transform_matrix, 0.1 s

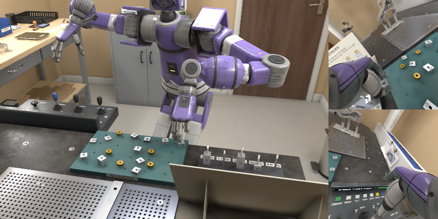R 351 -332 273, 0 0 -100, 95 -30 0, 96, tips 15 -12 123, 21 106 124, 4 106 125, -13 107 122. L 452 248 116, 0 0 -100, -96 -26 0, 19, tips 15 -29 124, 24 -63 125, 6 -64 125, -10 -41 57. Camera 1225 640 695, -76 -44 -48, -50 87 -1
right matrix: 0.297 0.955 0.004 0.351 0.955 -0.297 0.001 -0.332 0.002 0.004 -1.000 0.273; gripper: 0.096; thumb: 0.015 -0.012 0.123; index: 0.021 0.106 0.124; middle: 0.004 0.106 0.125; ring: -0.013 0.107 0.122
left matrix: 0.264 -0.964 0.002 0.452 -0.964 -0.264 -0.002 0.248 0.002 -0.001 -1.000 0.116; gripper: 0.019; thumb: 0.015 -0.029 0.124; index: 0.024 -0.063 0.125; middle: 0.006 -0.064 0.125; ring: -0.010 -0.041 0.057

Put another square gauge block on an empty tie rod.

right matrix: 0.297 0.955 0.004 0.350 0.955 -0.297 0.000 -0.332 0.001 0.003 -1.000 0.272
left matrix: 0.272 -0.962 0.001 0.440 -0.962 -0.272 -0.001 0.296 0.001 0.000 -1.000 0.134; gripper: 0.005; thumb: 0.016 -0.043 0.120; index: 0.023 -0.057 0.123; middle: 0.006 -0.059 0.123
